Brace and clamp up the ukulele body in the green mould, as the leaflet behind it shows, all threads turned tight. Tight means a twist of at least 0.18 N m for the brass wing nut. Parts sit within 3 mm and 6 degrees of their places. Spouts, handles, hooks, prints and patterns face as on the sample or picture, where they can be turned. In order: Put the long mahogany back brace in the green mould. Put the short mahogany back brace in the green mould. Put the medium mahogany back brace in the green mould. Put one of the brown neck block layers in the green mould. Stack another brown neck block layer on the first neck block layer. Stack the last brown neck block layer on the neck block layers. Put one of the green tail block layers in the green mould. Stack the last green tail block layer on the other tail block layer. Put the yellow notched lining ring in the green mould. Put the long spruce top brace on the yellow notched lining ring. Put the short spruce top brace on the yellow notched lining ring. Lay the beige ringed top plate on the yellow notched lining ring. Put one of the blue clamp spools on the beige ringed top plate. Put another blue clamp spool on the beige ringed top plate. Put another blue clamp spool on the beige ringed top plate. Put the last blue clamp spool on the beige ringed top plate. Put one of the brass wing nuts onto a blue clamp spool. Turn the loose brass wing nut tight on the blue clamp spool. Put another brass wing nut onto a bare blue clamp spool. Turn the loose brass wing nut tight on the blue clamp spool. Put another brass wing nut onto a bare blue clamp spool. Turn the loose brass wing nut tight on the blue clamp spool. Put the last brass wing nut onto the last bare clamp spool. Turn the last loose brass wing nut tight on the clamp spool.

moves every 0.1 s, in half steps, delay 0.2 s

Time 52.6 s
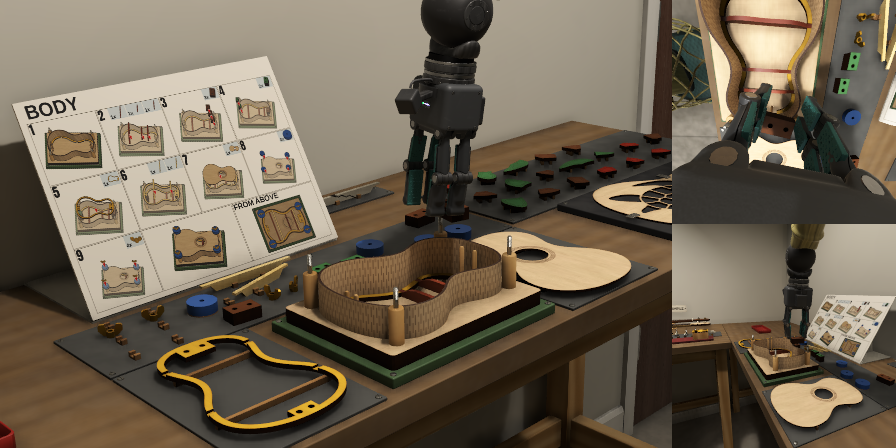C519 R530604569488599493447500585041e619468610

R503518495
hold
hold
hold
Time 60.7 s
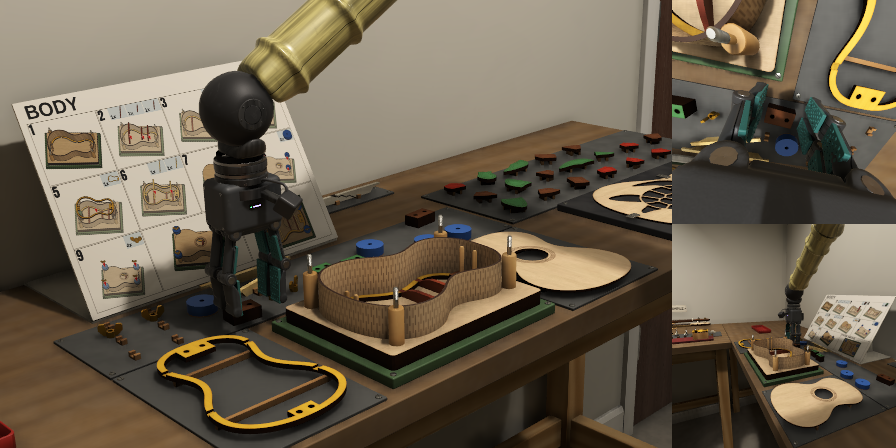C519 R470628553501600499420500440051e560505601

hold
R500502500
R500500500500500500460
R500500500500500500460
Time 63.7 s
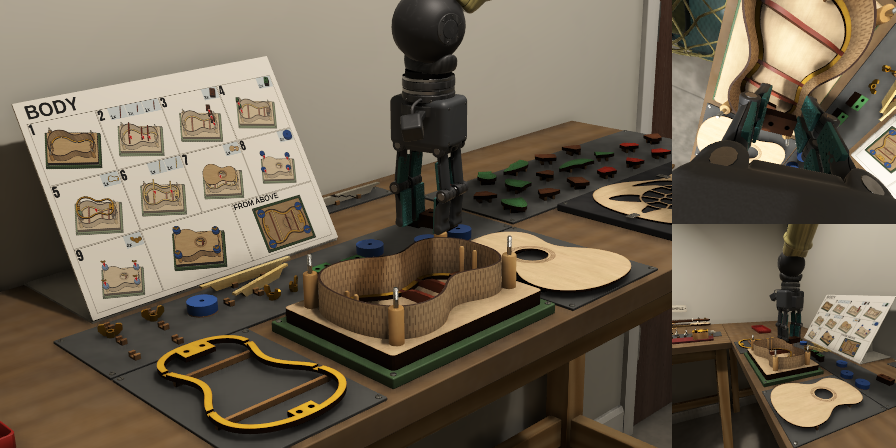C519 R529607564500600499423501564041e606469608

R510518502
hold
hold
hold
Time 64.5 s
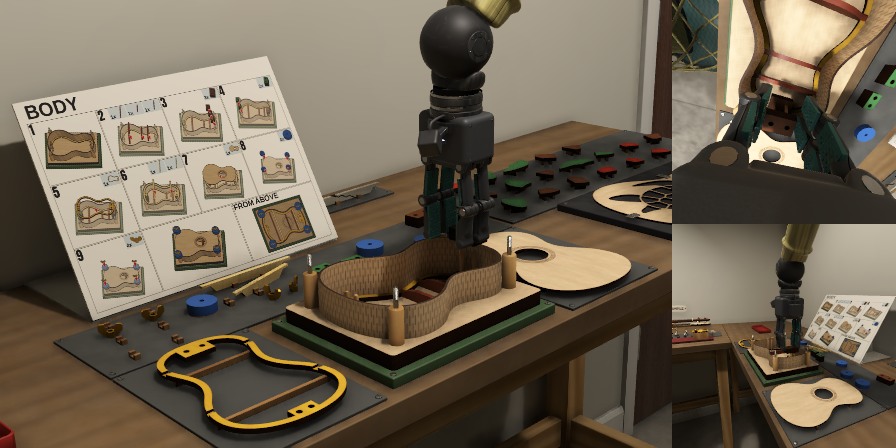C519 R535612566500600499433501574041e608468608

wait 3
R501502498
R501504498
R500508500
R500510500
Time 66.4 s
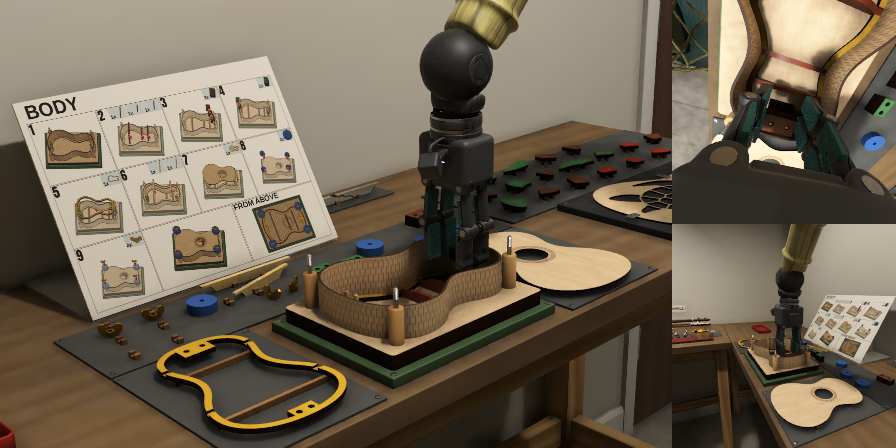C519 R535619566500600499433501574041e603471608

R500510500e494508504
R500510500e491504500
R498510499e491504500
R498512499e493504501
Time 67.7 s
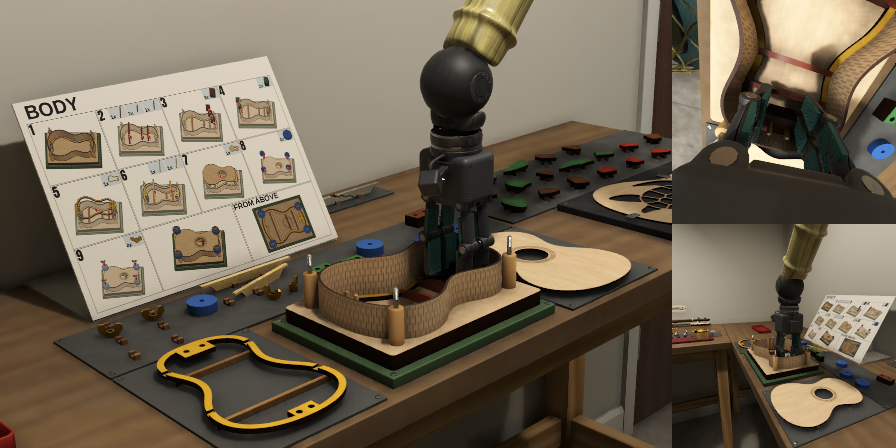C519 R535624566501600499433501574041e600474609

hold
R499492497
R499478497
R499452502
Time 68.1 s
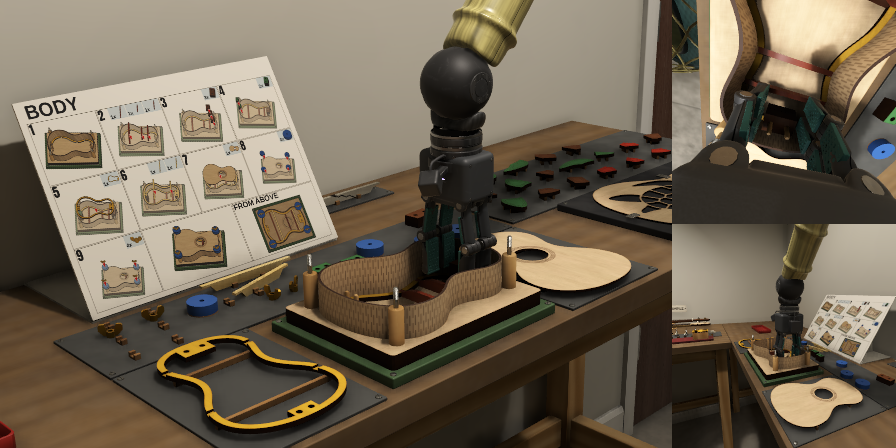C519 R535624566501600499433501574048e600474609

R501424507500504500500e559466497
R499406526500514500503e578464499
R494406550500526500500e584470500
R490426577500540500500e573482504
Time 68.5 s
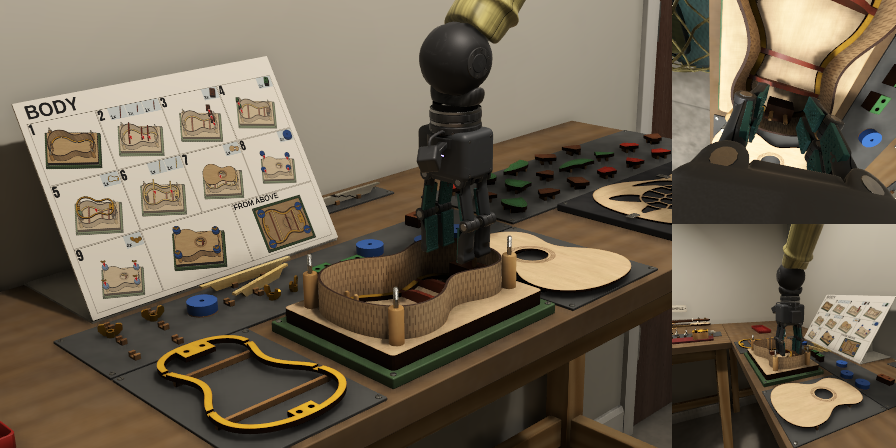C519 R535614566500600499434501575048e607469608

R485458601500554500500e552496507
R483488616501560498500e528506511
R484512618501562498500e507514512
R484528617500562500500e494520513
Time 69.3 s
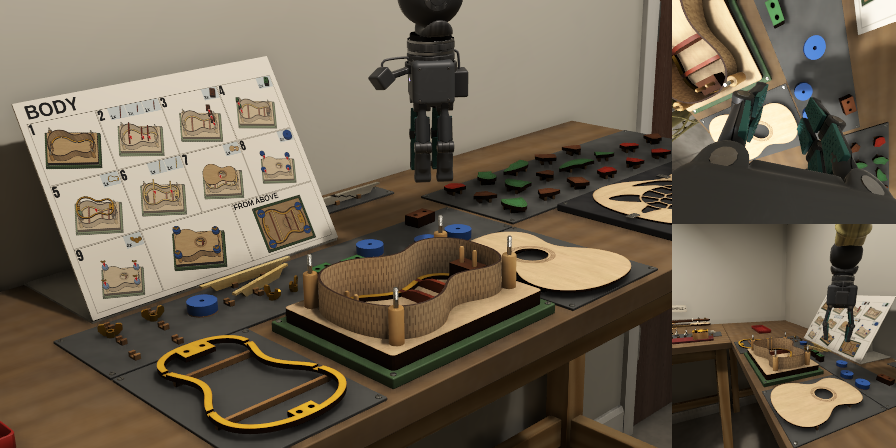C519 R529603607500600499502501600051e623470612

R485552610502558501500e469542518
R486552604502556501500e466546519
R488554596502550501500e463546518
R488550572502538501500e467538513
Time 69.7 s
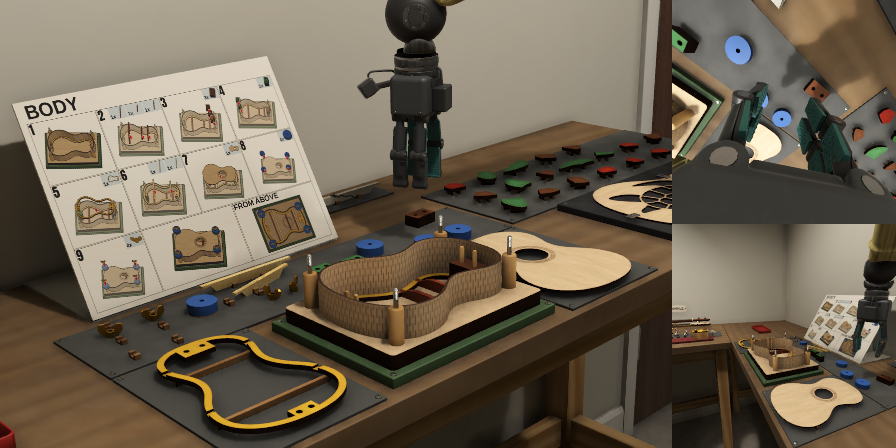C519 R526613631500600499543501590051e617477616

R493540539502522501500e476528509
R498524514e485516504
R499510502502502501500e493506501
Re496500498
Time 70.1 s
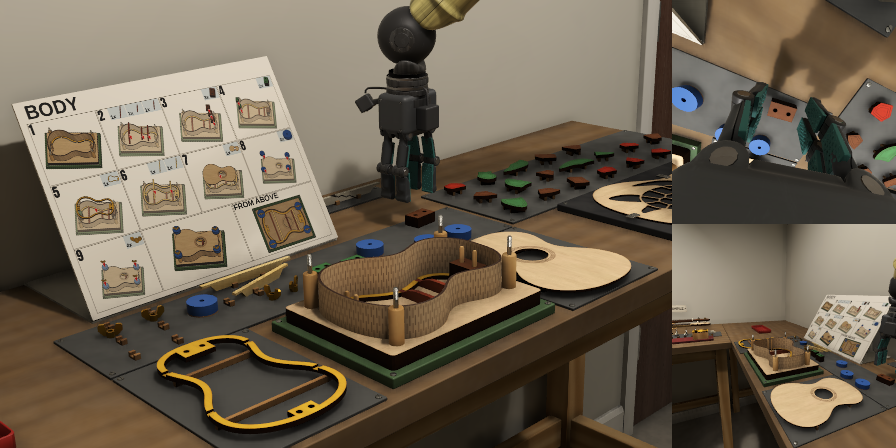C519 R524624647500600499567501574051e611486619

hold
hold
hold
hold
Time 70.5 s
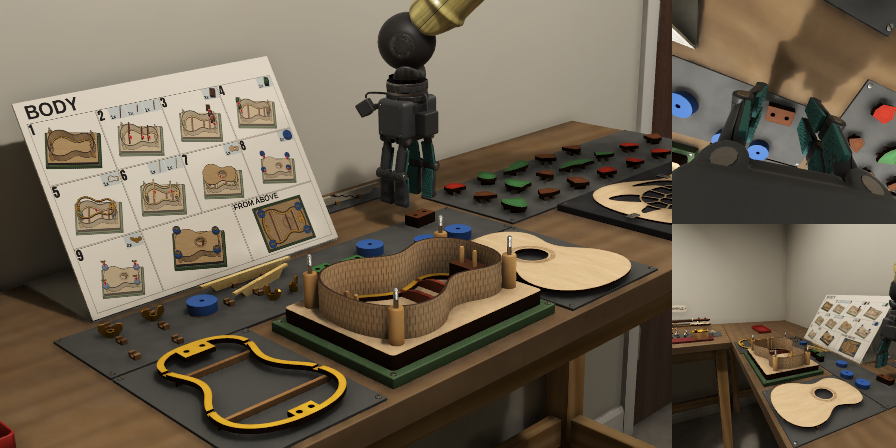C519 R524625647500600500568501573051e610487619

hold
hold
hold
R501498498
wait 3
R500504500
R500512500
R501520498
R499526497
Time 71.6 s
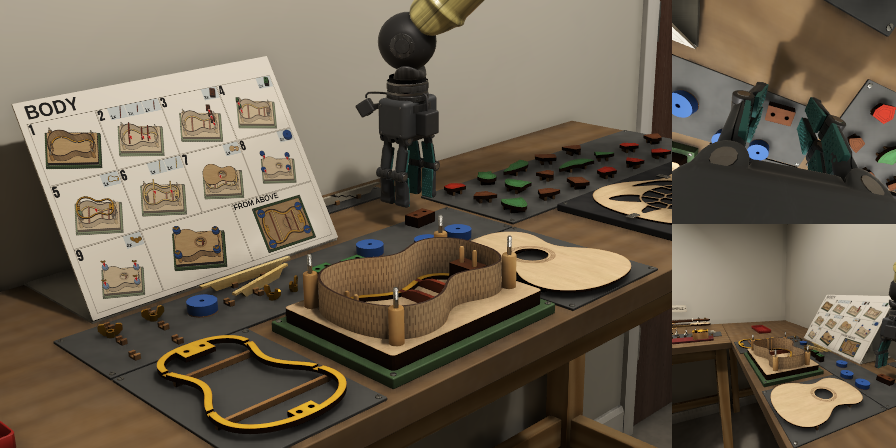C519 R524625647499600500568501574051e610487619

R499524497
R500516500
hold
hold
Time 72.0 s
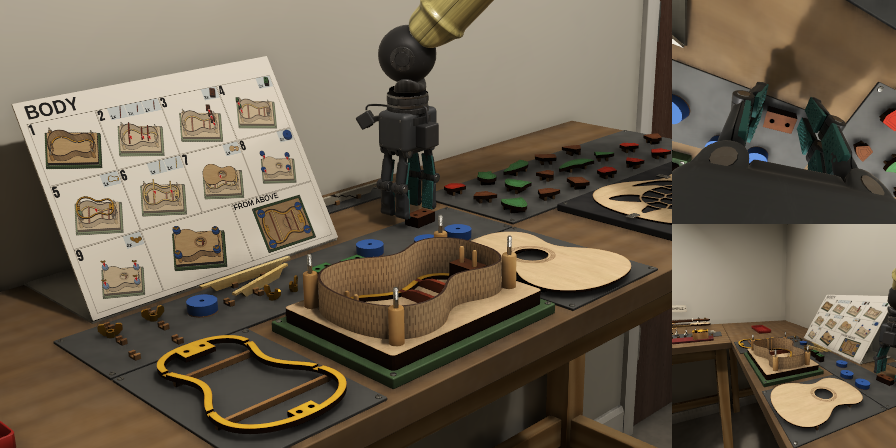C519 R524630647500600500568500574051e607489620

R499498497500500500460
R499500497500500500460
R500500500500500500460
R500500500500500500490
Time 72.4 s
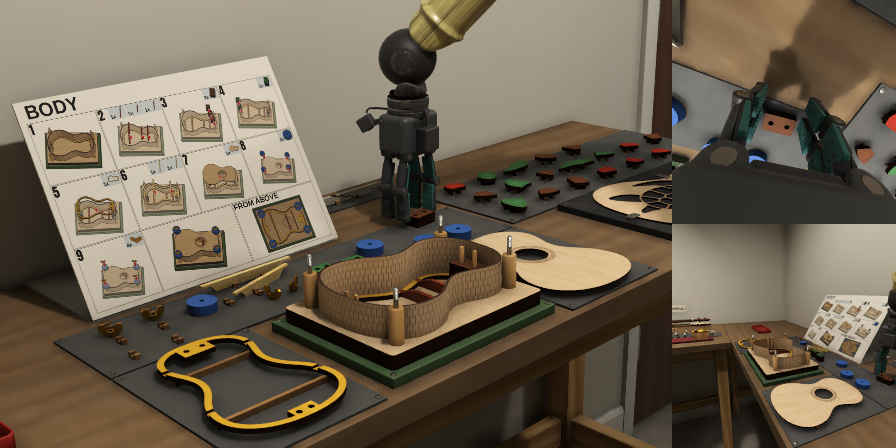C519 R524631647500600500568501574049e607490620

R500500500501500498490
R501500498503500499490e504500502
Re505502503
hold
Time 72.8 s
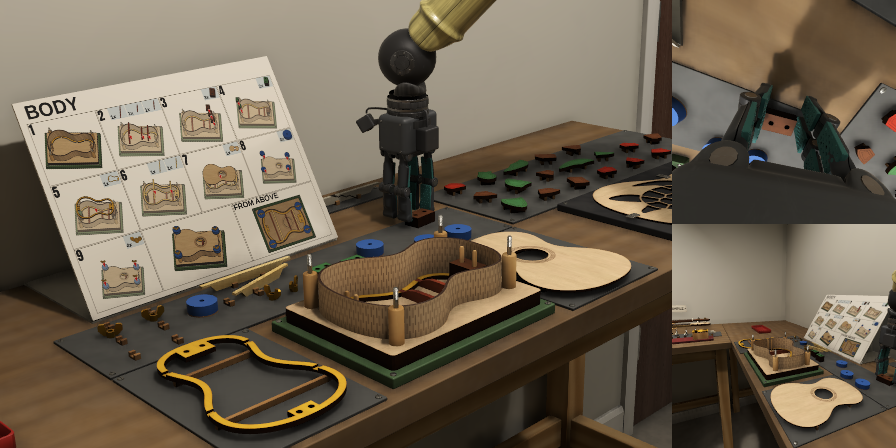C519 R524631647500600500568500574041e607490620

R498500499
R498500499500500500500
hold
hold
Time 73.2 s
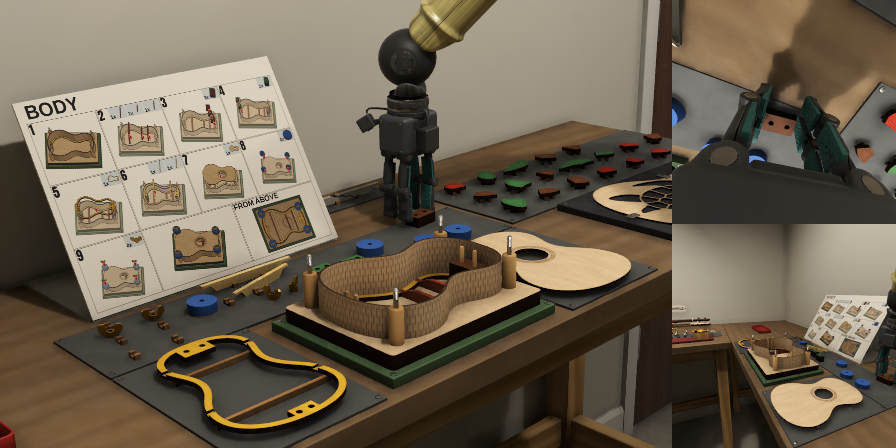C519 R524631647500600500568500573041e607490620

R501484498
R500468491500496500500
R504448464498482499500
R509440434498466499500
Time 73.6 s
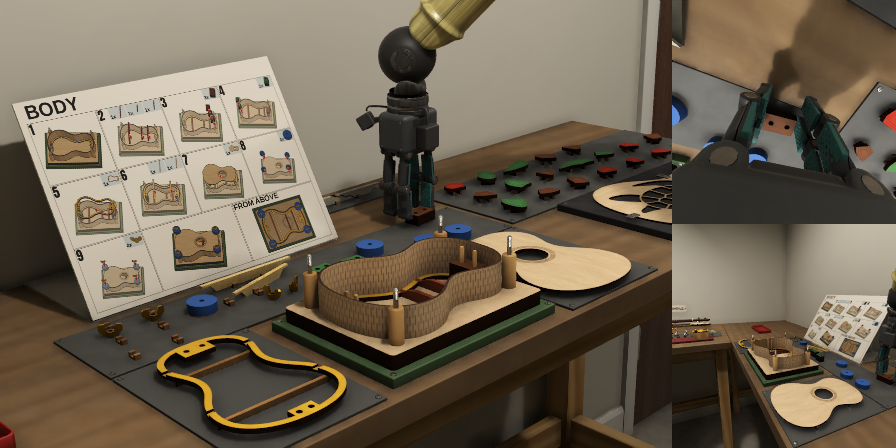C519 R524629647500600500568500574041e608489620

R513438409500454500500
R514446391500446500500e535454483
R514454387500442500500e531464486
R513458384498440499500e525468485
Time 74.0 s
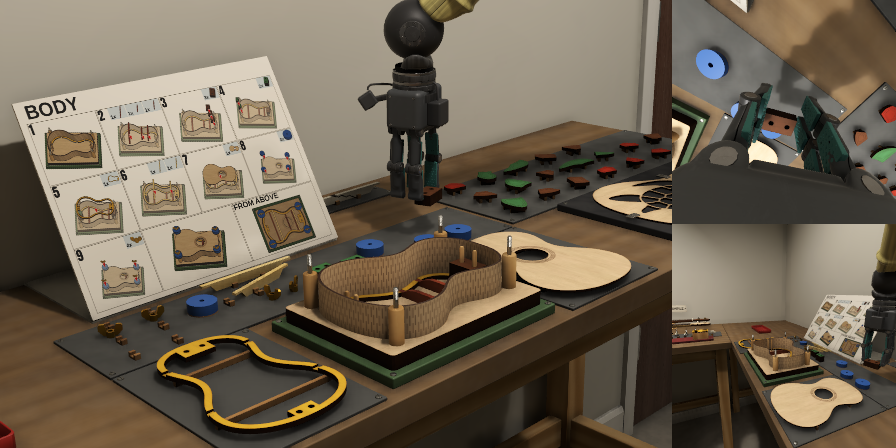C519 R526617632499600500545500589041e614480617

R516462383499440497500e518470484
R515466381499438497500e516474485
R516470379498438499500e510478485
R516472379498438499500e504480486
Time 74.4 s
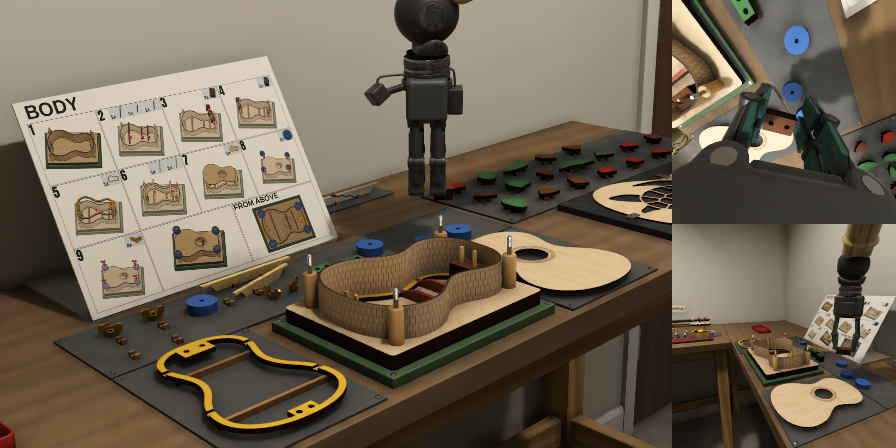C519 R529608608500600501503499600041e619471613

R516480379498438499500e493484488
R515492381498438499500e482488487
R512514391498444499500e465498490
R510532409498454499500
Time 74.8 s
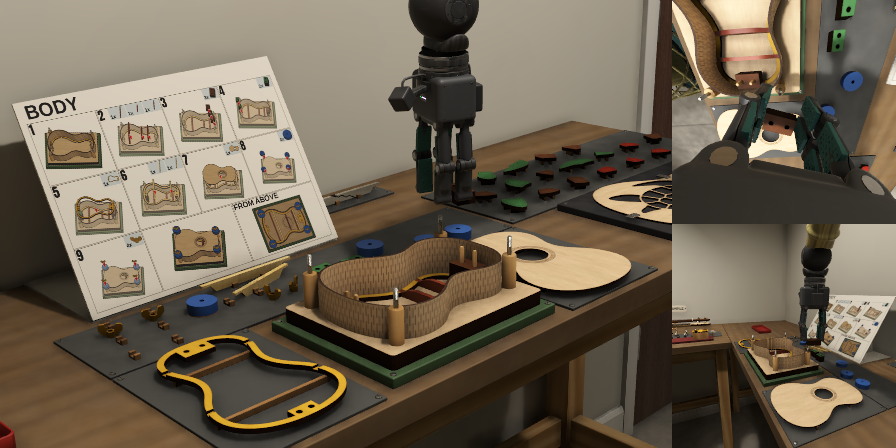C519 R533603581500600500457500590041e619466609

R507540444497470501500
R502536477497488501500
R500520496
R500506500
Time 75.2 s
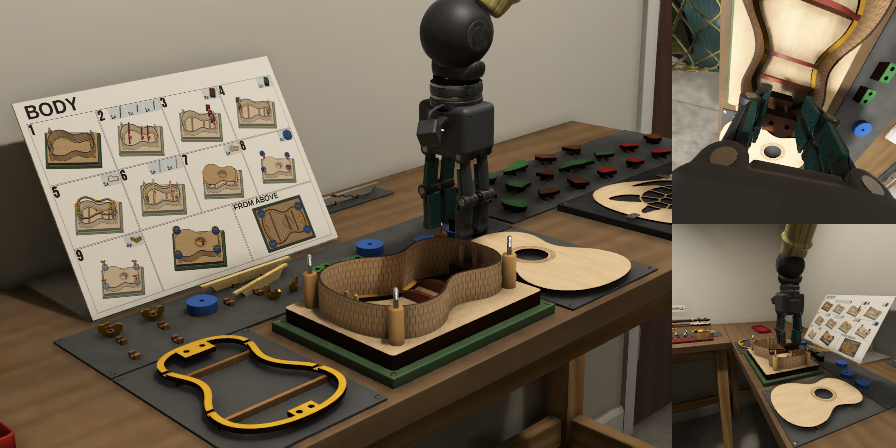C519 R535610565500600500433500575041e610466607

R500500500500500500500
hold
hold
hold
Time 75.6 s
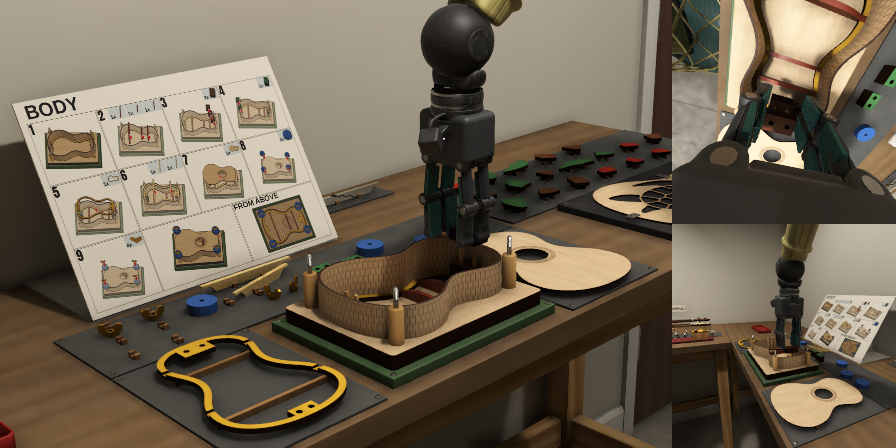C519 R535611565500600499433501574041e609467607

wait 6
R499504497
R499510497
R500512500
R500510500
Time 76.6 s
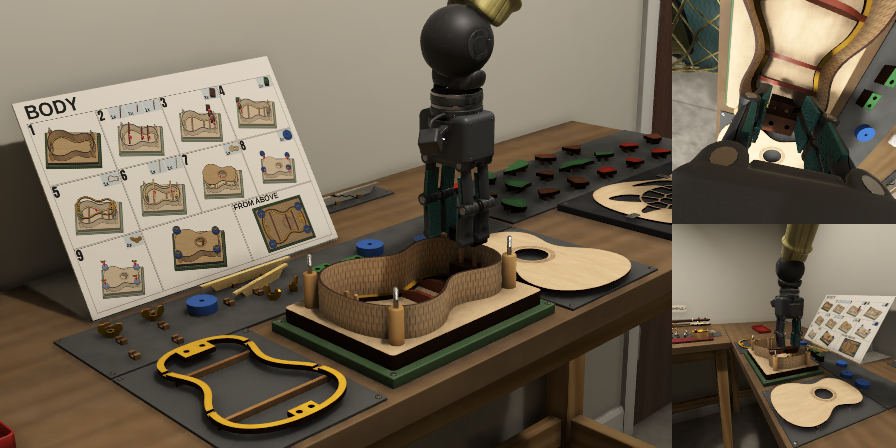C519 R535612565500600499433501574041e608468607

R500510500
R500510500
R499510497
R499512497e493510506
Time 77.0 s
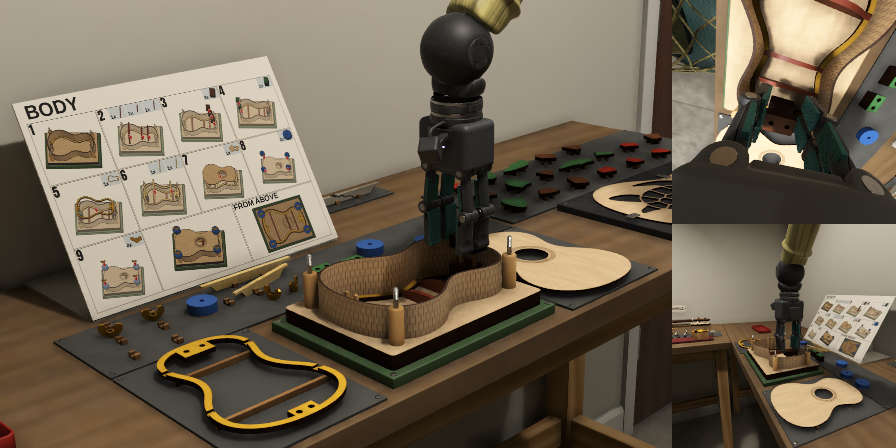C519 R535614565500600499433501574041e606468607

R500512500
R500510500
R501510498
R499510497
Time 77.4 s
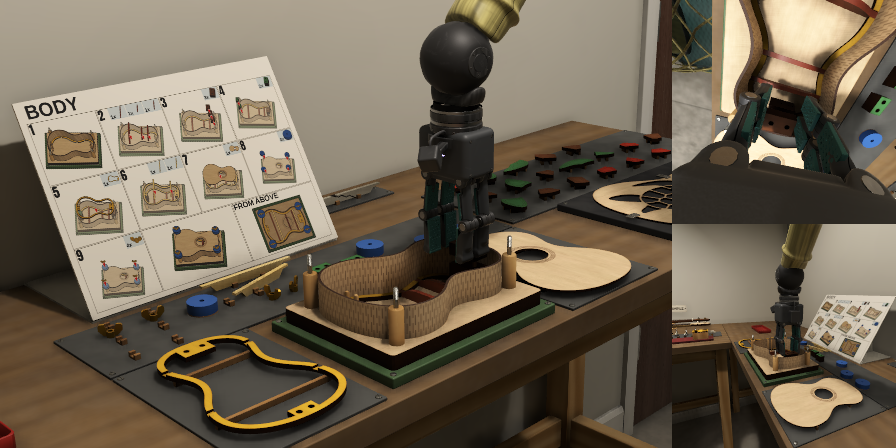C519 R535617565500600499433501574041e605470608

R498510499
R500506500
hold
R501500498
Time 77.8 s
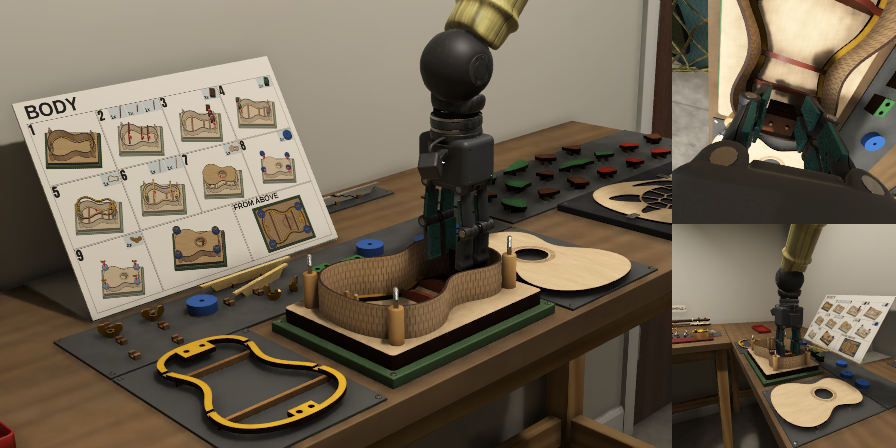C519 R535619565500600499433501574041e603471608

hold
hold
R500500500500500500510
R500500500500500500507
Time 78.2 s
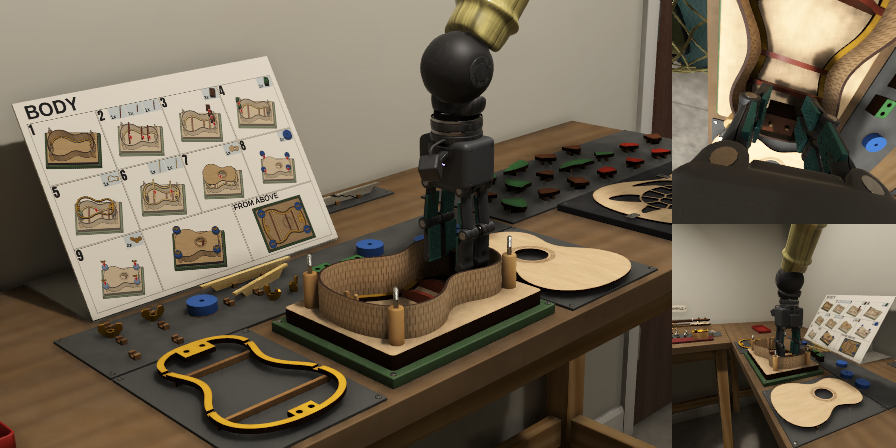C519 R535619565500600499433501574041e603471608

hold
hold
R498492499
R500480500
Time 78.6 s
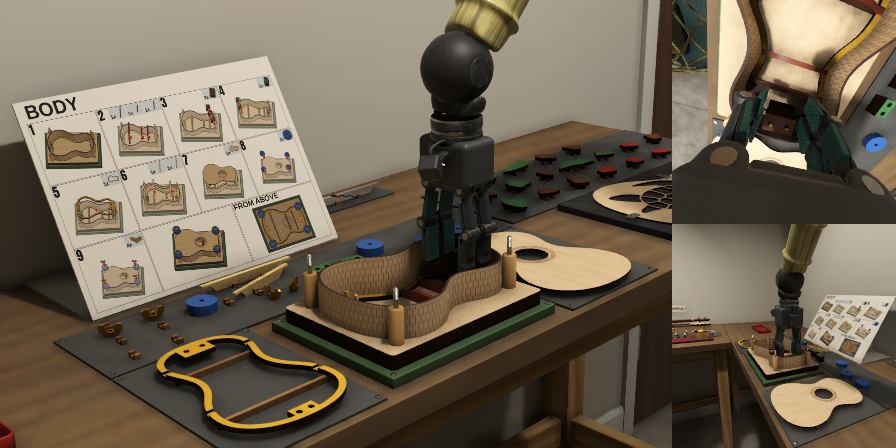C519 R535619565500600499433501574048e603471608

R492470503500510500489
R477462507500526500500
R459464512500544500500e494482484
R448480515500554500500e477488483
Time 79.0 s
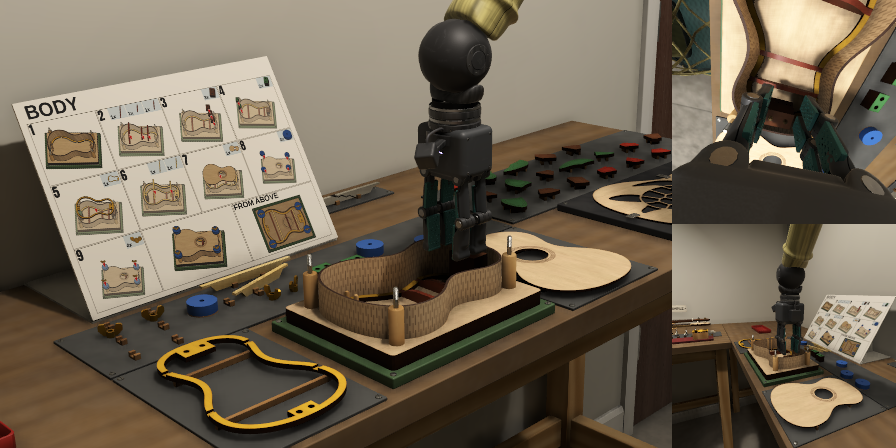C519 R534615566500600499437501578037e605469607

R445494518500560500500e463492480
R444500520500562500500e456494477
R445502518500562500500e454496476
R448504517500562500500e455496474
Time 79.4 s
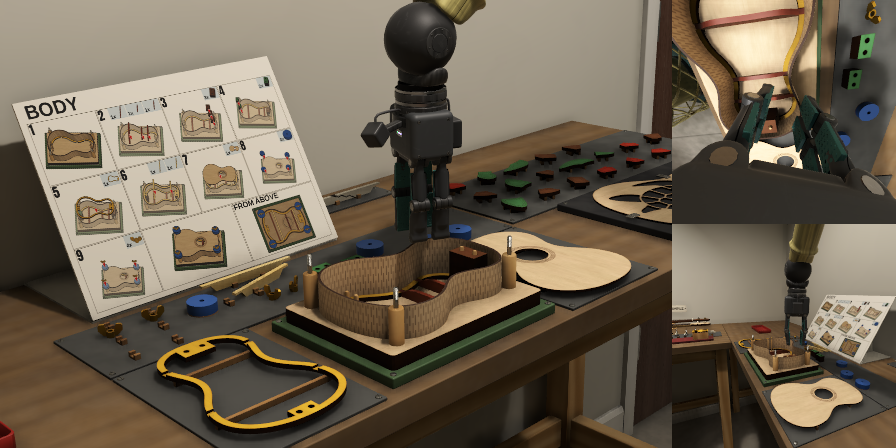C519 R523611570500600499474501597037e601466603

R445504518502562501500e453496473
R445506518502560501500
R445510518500562500500
R445516518500562500500
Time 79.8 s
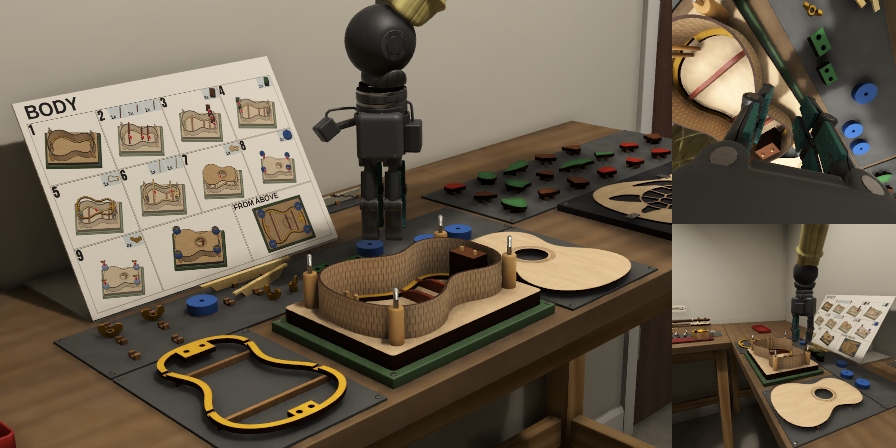C519 R511612574500600500520500598037e591466598

R445522518502560501500
R447532519501558503500e443520475
R460538514499544502500
R480534508500524500500
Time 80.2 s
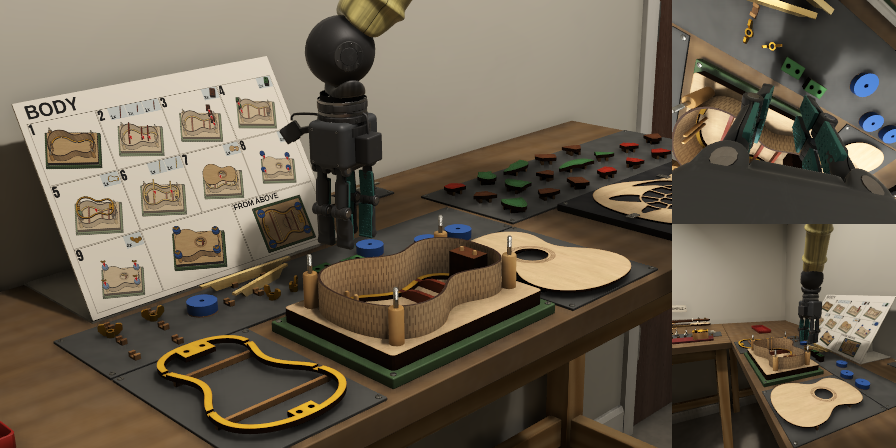C519 R499616578500600500562500579037e578467591

R495524502502508501500
R499508497
hold
hold
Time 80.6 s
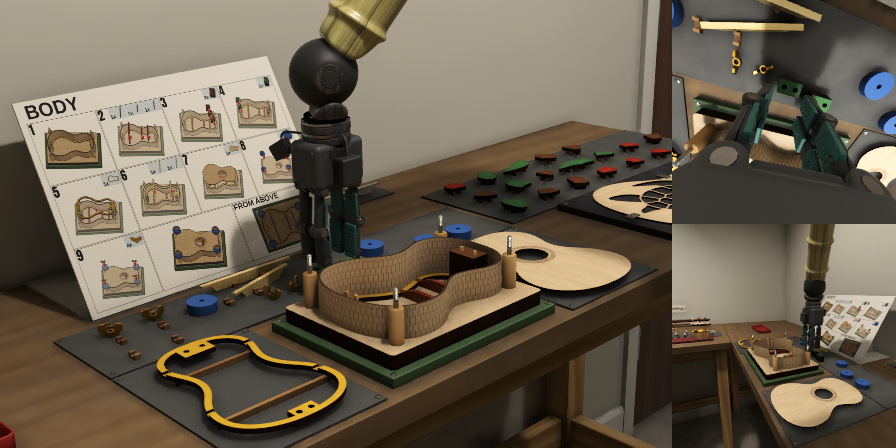C519 R495623580500600500574500567037e571471589

hold
hold
hold
hold
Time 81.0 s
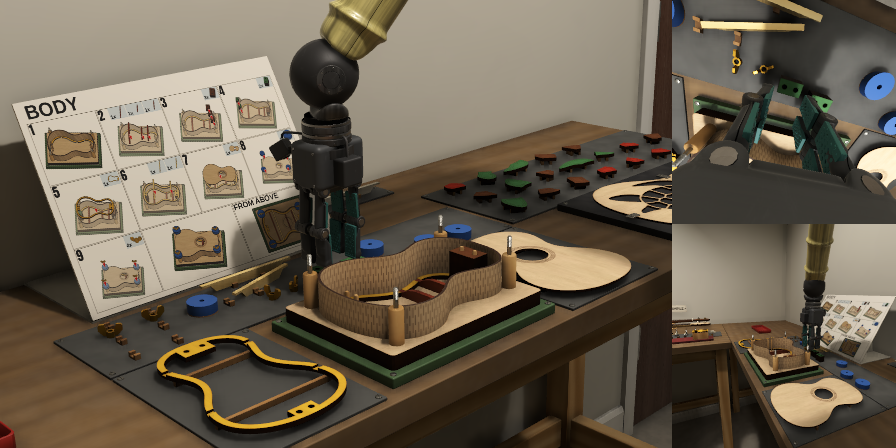C519 R495623580500600500574500568037e570471589

hold
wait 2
R500506500
R500512500
R500522500
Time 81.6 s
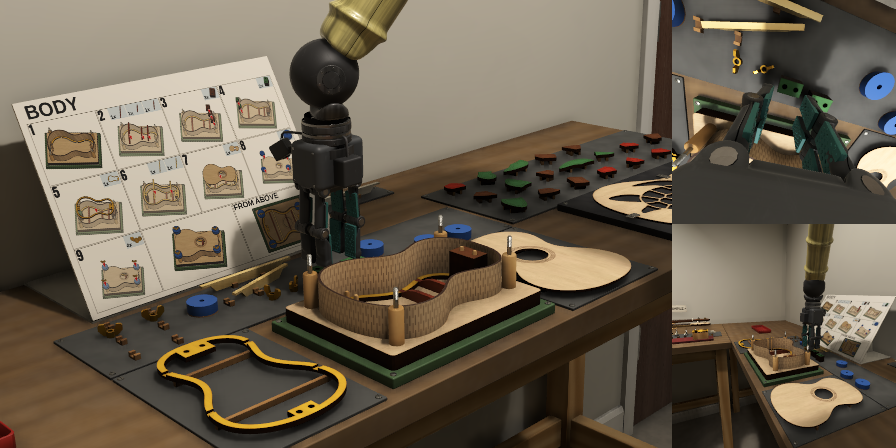C519 R495622580500600500574500568037e570471589

R500526500
R500522500
R498514499
hold
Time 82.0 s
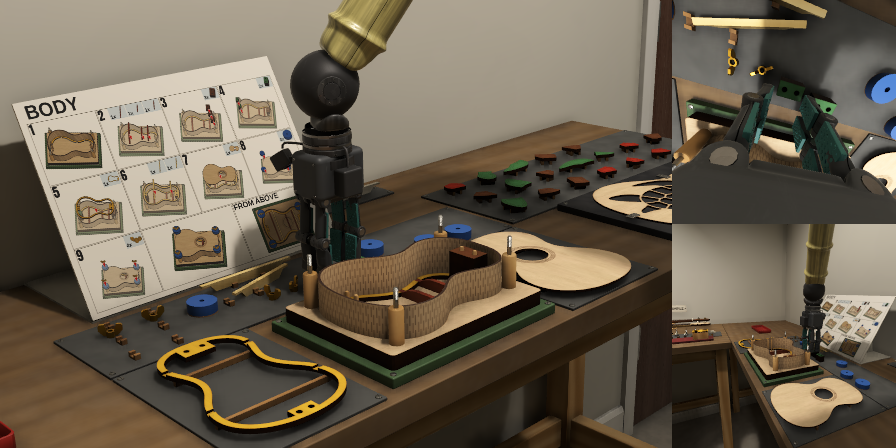C519 R495627580500600500574500568037e568473589

R501502498
R500500500500502500462
R500500500
R500500500500500500500
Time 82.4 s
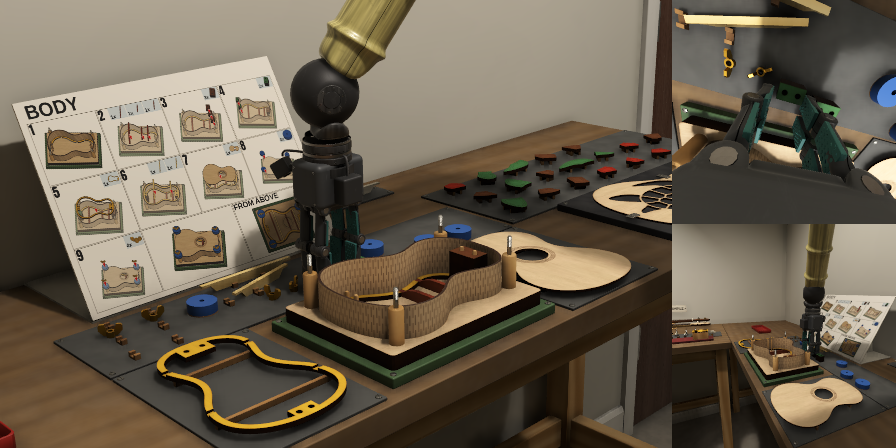C519 R495629580500600500574500568037e567474588

hold
hold
hold
R501486498
R500470496500498500500e521488508
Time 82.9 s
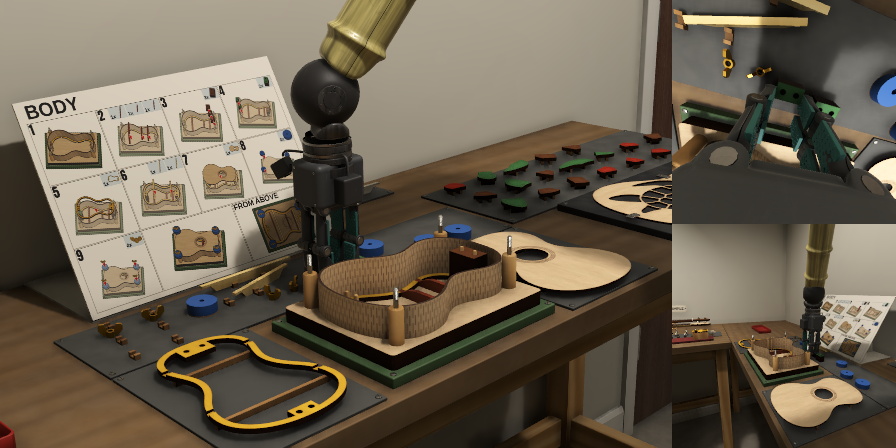C519 R495629580500600500574500567031e567474588

R502446486500486500500e535476510
R507430477498474499500e544466505
R512434461498458499500e542468505
R515446450500444500500e536478508
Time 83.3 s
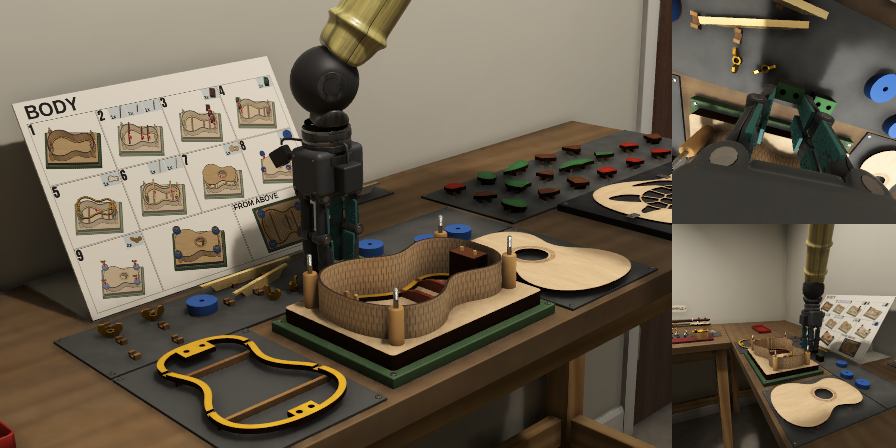C519 R495623579500600500571500570031e571471589

R516460443500438500500e527486508
R513472444500438500500e519496511
R513482444501438498500e513502510
R513484444498438499500
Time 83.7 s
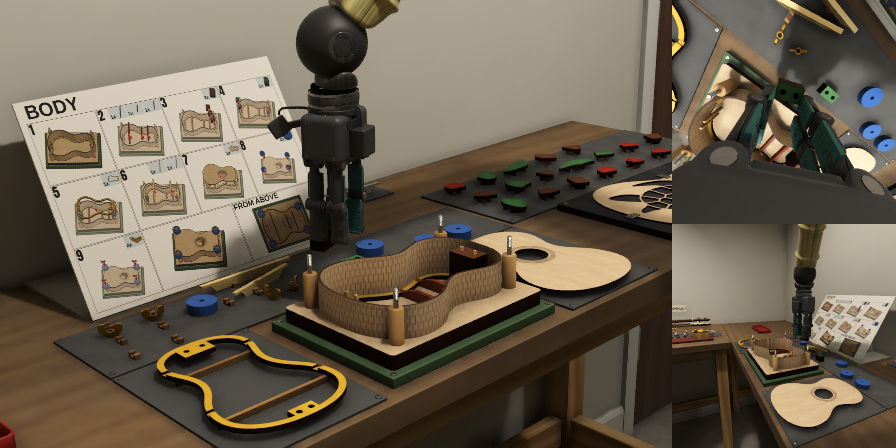C519 R498610569499600500540500592031e579465590

R516488443498438499500
R516490443500438500500
R516492443500438500500e498508508
R513494444500438500500e498514513
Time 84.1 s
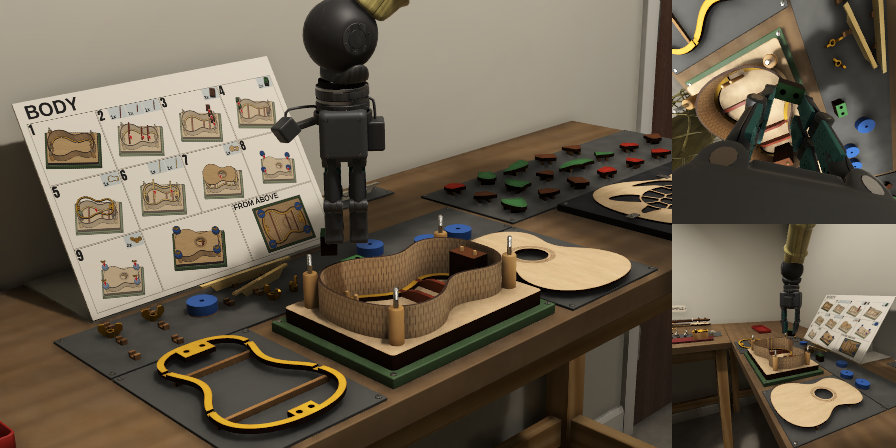C519 R501607557500600499494501600031e581466592

R515502445498438499500e491516509
R512508451498444499500e487516505
R509514462500460500500e486516502
R506520478500480500500
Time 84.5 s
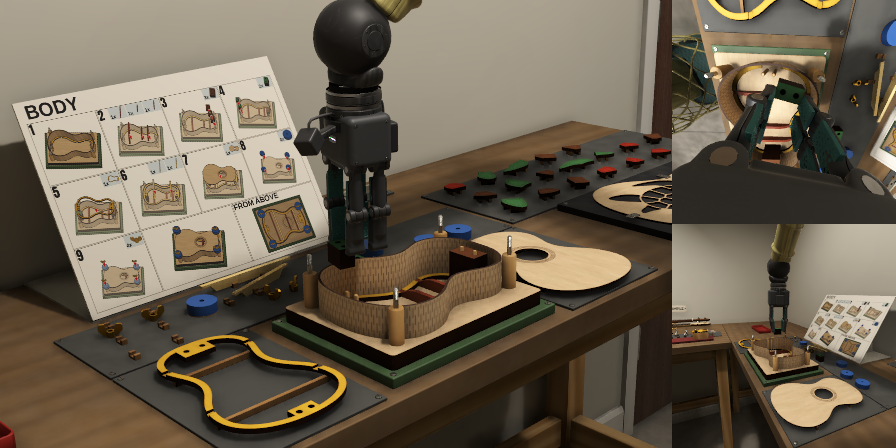C519 R504606545500600499449501586031e580468593

R502514492
hold
R500498500500500500500
R501498498
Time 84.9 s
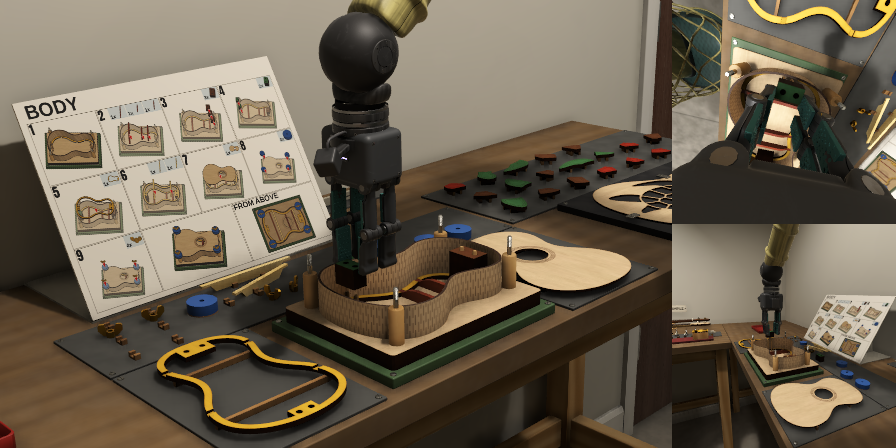C519 R505609539500600499433501574031e577470593

hold
hold
hold
hold
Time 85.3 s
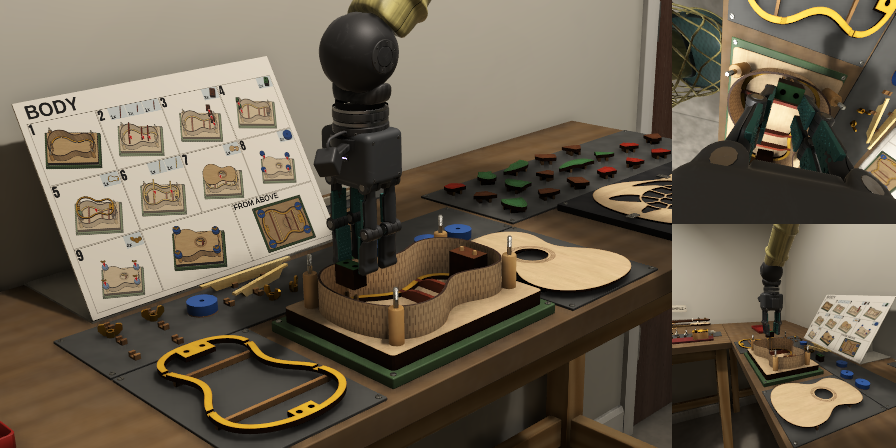C519 R505609539500600499433501574031e577470593

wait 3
R500502500
R500506500
R500510500
R500510500
R500510500
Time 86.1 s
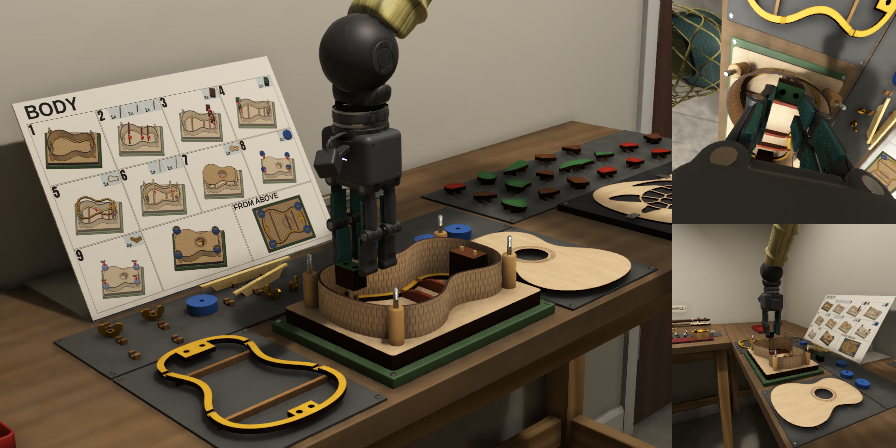C519 R505610539500600499433501574031e576471593

R500510500
R499512497
R499512497
R500512500
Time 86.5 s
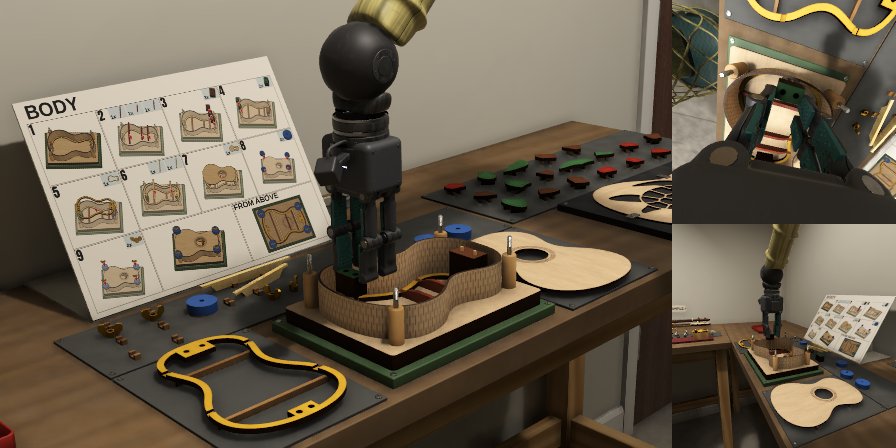C519 R505612539500600499433501574031e575471593

R500510500
R500510500
R500510500
R500510500
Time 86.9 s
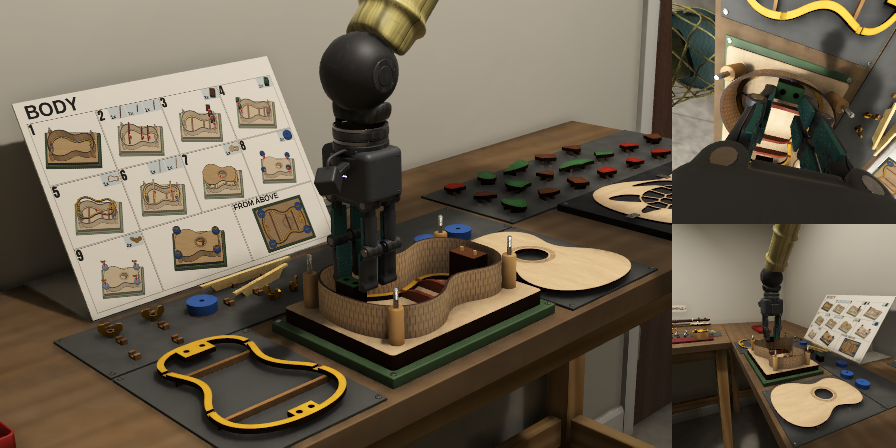C519 R505615539500600499433501574031e573472592

R501510498
R499510497e494508504
R498510499
R500512500
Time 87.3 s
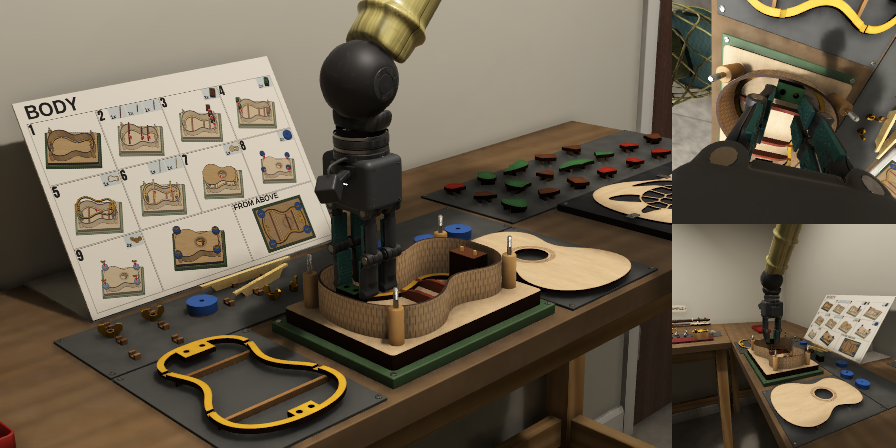C519 R506617539500600499433501575031e572473592

R500512500
R501510498
R501510498
R500512500
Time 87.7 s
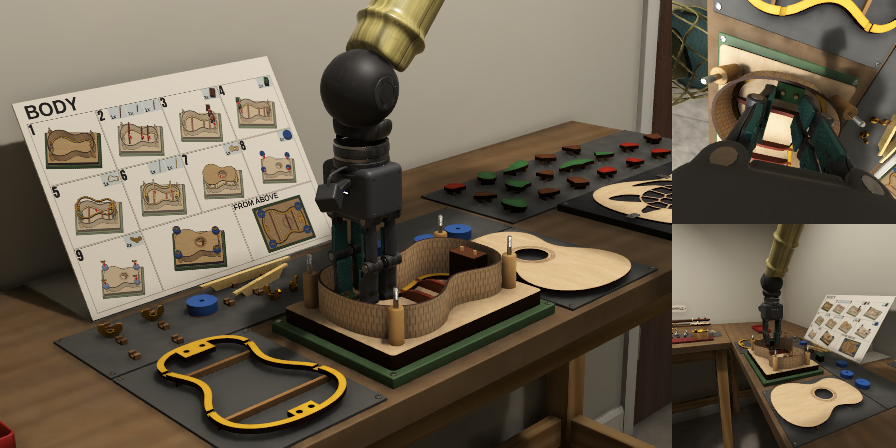C519 R505619539500600499433501574031e571475592

R498512499
R498512499
R500510500
R500510500
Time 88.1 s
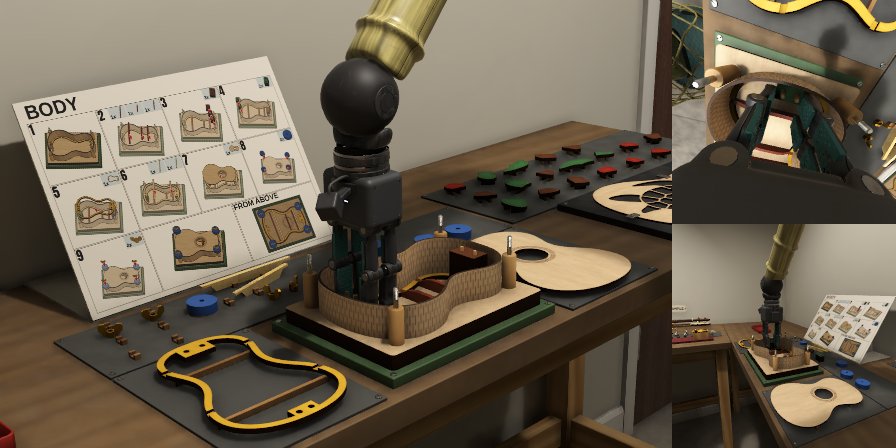C519 R505622539501600499433501574031e569476592

R500510500
R500510500
R501508498
R499506497
